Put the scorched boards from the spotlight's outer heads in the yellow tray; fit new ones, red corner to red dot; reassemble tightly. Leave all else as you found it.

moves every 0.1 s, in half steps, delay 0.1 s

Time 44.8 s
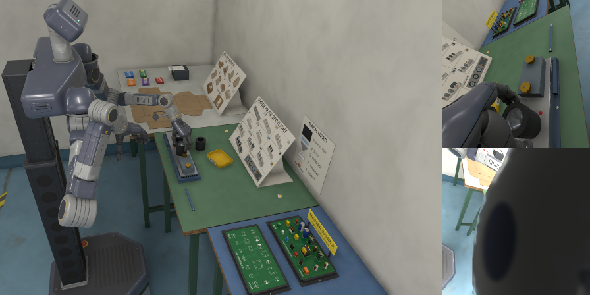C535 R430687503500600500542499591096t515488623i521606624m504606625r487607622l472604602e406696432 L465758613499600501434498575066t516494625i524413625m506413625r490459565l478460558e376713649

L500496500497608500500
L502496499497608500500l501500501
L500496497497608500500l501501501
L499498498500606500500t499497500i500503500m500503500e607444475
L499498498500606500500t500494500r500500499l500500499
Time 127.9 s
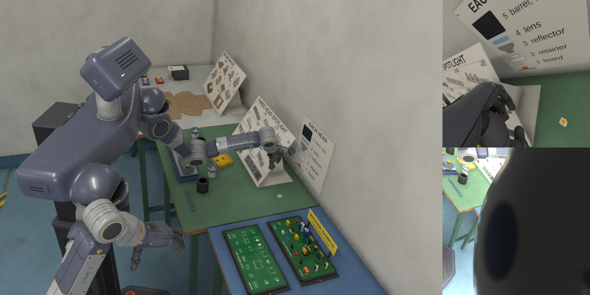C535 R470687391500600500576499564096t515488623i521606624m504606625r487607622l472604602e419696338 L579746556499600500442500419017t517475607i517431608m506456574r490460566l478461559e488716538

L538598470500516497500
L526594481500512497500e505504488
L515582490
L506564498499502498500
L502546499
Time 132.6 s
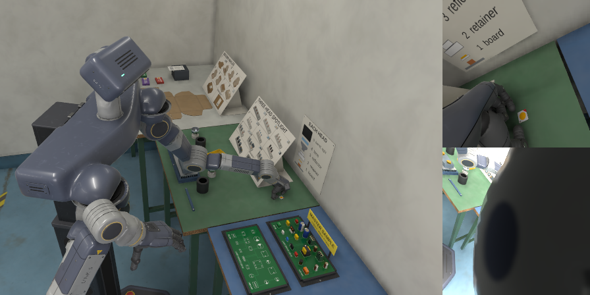C535 R470687391500600500576499564096t515488623i521606624m504606625r487607622l472604602e419696338 L586781551500600500424500435011t517472605i518435606m506456571r490459563l479460557e487718534

L500494500t500504502i499496502m500500504r500500502l500501502
L500488500t500505502m500500504r500500502
L497478500r500500502l500500502
L497472500r500500502l500500502
L498472501
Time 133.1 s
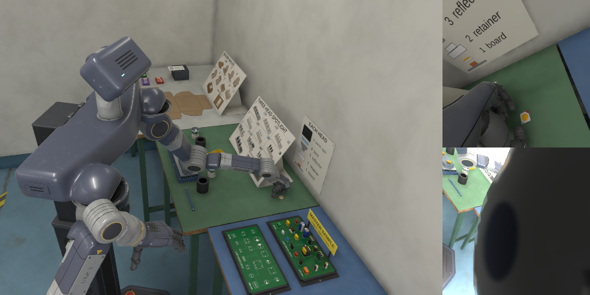C535 R470687391500600500576500564096t515488623i521606624m504606625r487607622l472604602e419696338 L586777551500600500424500436017t517475606i517431608m506456574r490460565l479461559e487719534

L498476501
L498486501
hold
hold
hold
L499488498500488500500
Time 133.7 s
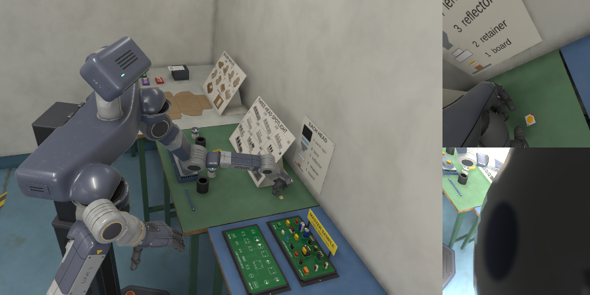C535 R470687391500600500576499564096t515488623i521606624m504606625r487607622l472604602e419696338 L586774551500600500424500435017t517475606i517431608m506456574r490460566l479461560e487718535

L502478496500474500500
L503480492499458498500e532484491
L503488492500446500500
L503492492500444500500
L503498492500448500500
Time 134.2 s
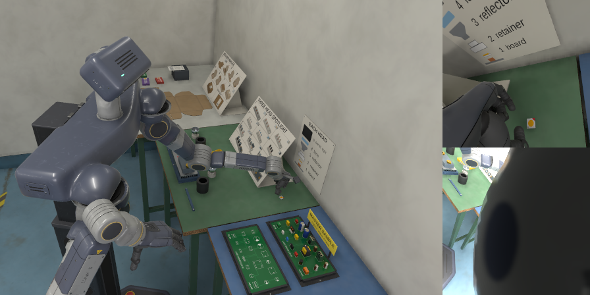C535 R470687391500600500576499564096t515488623i521606624m504606625r487607622l472604602e419696338 L587770550500600500451500413017t517475606i517431608m506456574r490460566l479461560e496714531

L503502495500458500500
L502506496500472500500
L499512498500486500500
L497518500500494500500
hold
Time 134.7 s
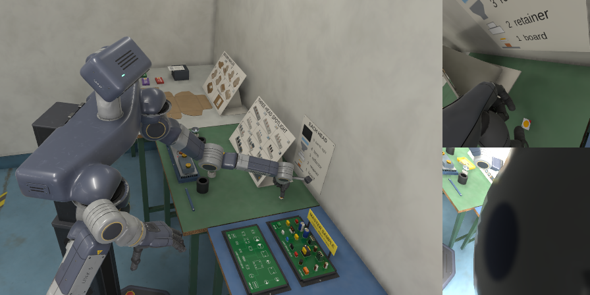C535 R470687391500600500576499564096t515488623i521606624m504606625r487607622l472604602e419696338 L588772549500600500478500402017t517475606i517431608m506456574r490460566l479461560e503709526

L498502501
hold
hold
L496514498500504500500
L496528498500506500500
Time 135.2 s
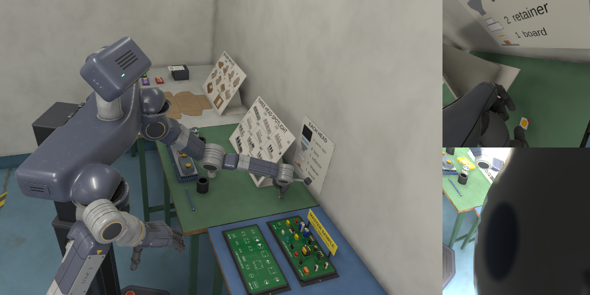C535 R470687391500600500576499564096t515488623i521606624m504606625r487607622l472604602e419696338 L588775549500600500477500403017t517475606i517431608m506456574r490460566l479461560e503709525

L497528500
L497520500
L497514500500500500500
L497510500
L498504501
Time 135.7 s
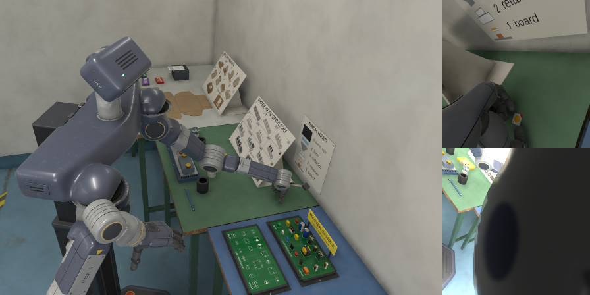C535 R470687391500600500576499564096t515488623i521606624m504606625r487607622l472604602e419696338 L588780548500600500476500403017t517475606i517431607m506456574r490460566l479461560e504709524

hold
hold
Lt500496500i500504501
Lt500495500
L497502500i500505500
Li500505500
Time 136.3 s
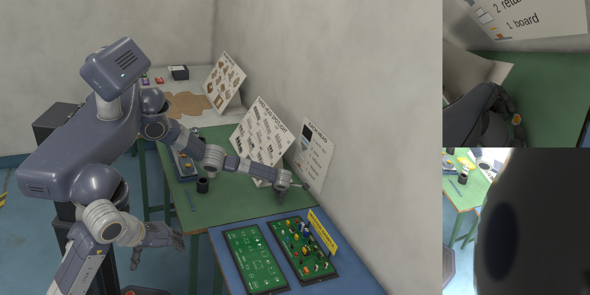C535 R470687391500600500576499565096t515488623i521606624m504606625r487607622l472604602e419696338 L588780549500600500476500403011t517472606i517435608m506456574r490460566l479461560e504709524

Lt500501500i500500501
Lt500500499i500502499l500500499
Lt501497498i501504498m500500497r500500497l501499498
Lt501494498i501507498l501500497
Lm500500497r500500497l501500497
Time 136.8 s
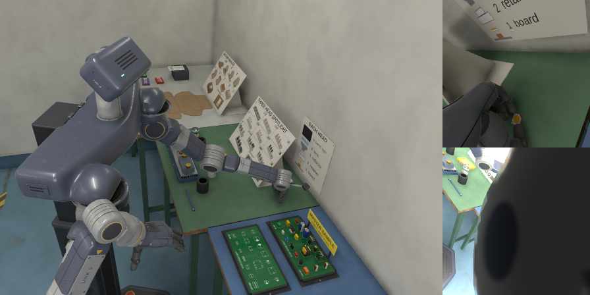C535 R470687391500600500576499564096t515488623i521606624m504606625r487607622l472604602e419696338 L588780549500600500476500403011t517472606i518436607m507456572r490460564l479461558e504709524

Lm500500497r500500497
Lm500500497r500500497l501500498
Li501507497m500500497r500500497l500500498
hold
L497502500m500500497r500499497l500500498
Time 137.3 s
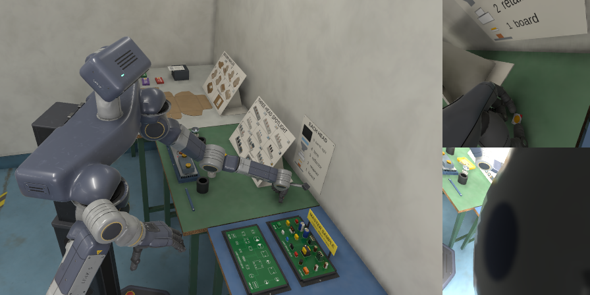C535 R470687391500600500576499564096t515488623i521606624m504606625r487607622l472604602e419696338 L588780549500600500476500403010t518471607i518436608m507456567r491460560l479461554e504709524

L497498500
L497492500m500500497l500499498
L497476500m500499498r499499498
L497460500t499496498i501505498m500499498l500499499
L493446495500506500500t499498498i501503499m500499500r499498500l500499500
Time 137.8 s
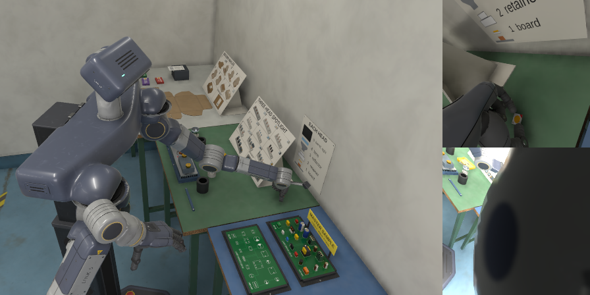C535 R470687391500600500576500564096t515488623i521606624m504606625r487607622l472604602e419696338 L588775548500600500476500403011t518471607i518436608m507455563r490458556l479460552e503710525

L490438488500514500500m500500502r500499501l500499501
L485436479500524500500i501504498r500500502e468520524
L478440468498534501500t500497499
L476450463498540501500i501506498
L476460460500542500500t500496498m500500499r500499499l500500499
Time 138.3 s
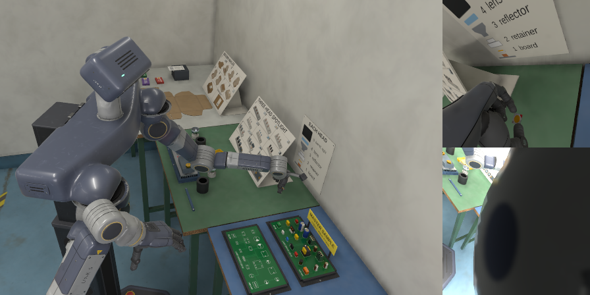C535 R470687391500600500576500564096t515488623i521606624m504606625r487607622l472604602e419696338 L584759541500600500452500413011t517471607i518436608m507455565r490458558l478459553e492717531

L476470460500542500500t500495497i501506497m500500498r500499498
L475476461500542500500i501507496
L476480463500542500500
L478484461500542500500l501499499
L476486460498540501500i501507497e470512508
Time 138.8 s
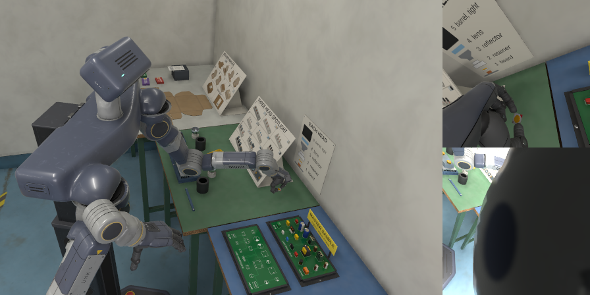C535 R470687391500600500576500564096t515488623i521606624m504606625r487607622l472604602e419696338 L577753530500600500421501439011t518471607i518436608m507455563r490457556l478459551e482723532

L475490461498540501500e472510508
L476492463500542500500e471510503
L475492461500542500500
L475494461500542500500
L476496463498540501500
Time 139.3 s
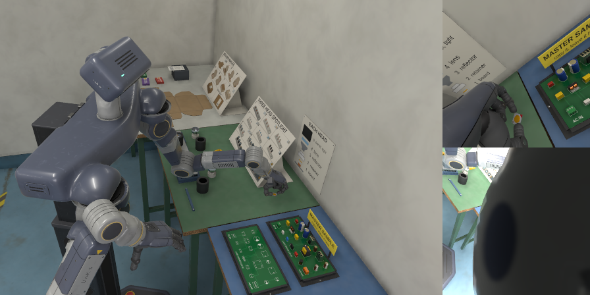C535 R470687391500600500576499565096t515488623i521606624m504606625r487607622l472604602e419696338 L571750519500600501403500475011t518471607i518436608m507455563r490457556l478458551e474726532

L477498464498538501500
L480500470499534498500
L485502479499524498500
L490504485500516500500
L495502494498508501500
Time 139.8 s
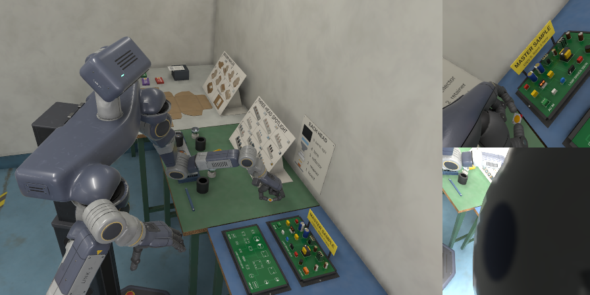C535 R470687391500600500576499564096t515488623i521606624m504606625r487607622l472604602e419696338 L566751511500600501400500502011t518471607i518436608m507455563r490457556l478458551e469727532

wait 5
L498500501
hold
hold
hold
B499502501
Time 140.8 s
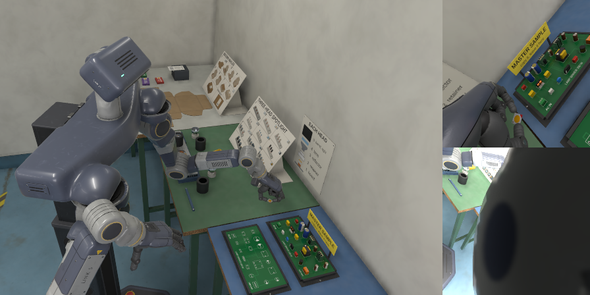C535 R470687391500600500576499564096t515488623i521606624m504606625r487607622l472604602e419696338 L566751511500600500400500503011t518471607i518436608m507455563r490457556l478458551e469727532

B495508506
B489516513
B483524519
B478531525
B473538531
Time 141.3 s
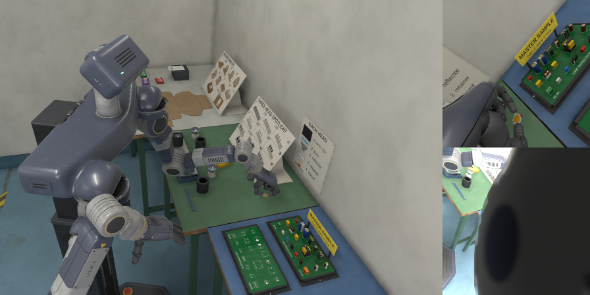C535 R469688401500600501573499568096t515488623i521606624m504606625r487607622l472604602e419696348 L559751526500600500400500499011t518471607i518436608m507455563r490457556l478458551e459727545

B469544535
B466548538
B464550541
B462552544
L496498501 B461554544
